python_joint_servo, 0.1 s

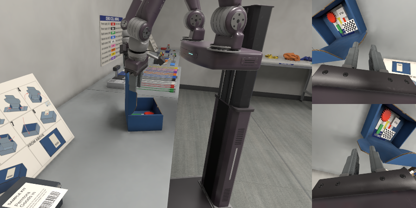R joints 10 18 48 88 33 33 -73, 412 -182 239, 0 30 -95, -56 79 25, 28. L joints 10 13 57 84 31 33 -70, 407 185 238, 1 -29 -96, 54 80 -24, 28. Torso joints 876. Base. Camera 488 993 478, -19 -91 -36, -98 18 6
right.servo_j([0.170, 0.321, 0.835, 1.544, 0.576, 0.573, -1.271])
right.gripper.move(0.028)
left.servo_j([0.173, 0.219, 0.993, 1.459, 0.547, 0.581, -1.225])
left.gripper.move(0.028)
torso.move(0.876)
base.move(0.000, 0.000, 0.000)

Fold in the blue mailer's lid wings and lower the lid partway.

right.servo_j([0.247, 0.339, 0.847, 1.517, 0.677, 0.633, -1.305])
left.servo_j([0.254, 0.232, 1.012, 1.432, 0.658, 0.635, -1.281])
